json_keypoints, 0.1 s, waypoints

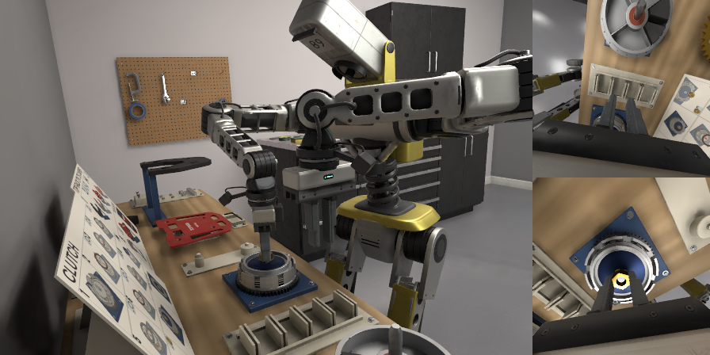R 410 -38 74, 1 0 -100, -61 -79 -1, 26. L 467 181 191, 0 0 -100, 97 -25 0, 18. Base. Camera 881 531 416, -64 -74 -22, -75 66 -7
{"right": {"points": [409.7, -37.9, 194.3, 424.3, -19.3, 74.4, 396.3, -55.9, 74.1]}, "left": {"points": [467.4, 180.5, 310.5, 485.9, 175.9, 190.5, 449.1, 185.4, 190.5]}, "base": [0.0, 0.0, 0.000]}

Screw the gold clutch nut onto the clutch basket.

{"right": {"points": [409.5, -37.2, 192.7, 420.0, -35.1, 72.7, 400.4, -39.5, 72.6]}, "left": {"points": [466.5, 180.6, 310.3, 485.2, 176.0, 190.3, 448.4, 185.7, 190.2]}, "base": [0.2, 0.1, 0.000]}
